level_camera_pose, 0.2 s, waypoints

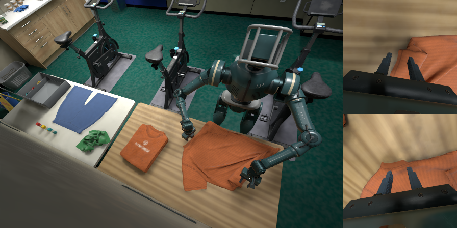R -14 1193 502, 0 100 0, 70 0 72, 37. L 333 1198 161, -20 94 -27, -79 1 61, 41. Base. Camera 2079, -11 85 52, 99 13 0
R497798375500600500570500572037 L583800290480594473421501561041 B500500500

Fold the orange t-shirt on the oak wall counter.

R496799375500600500570500572037 L583800290479594473421501561041
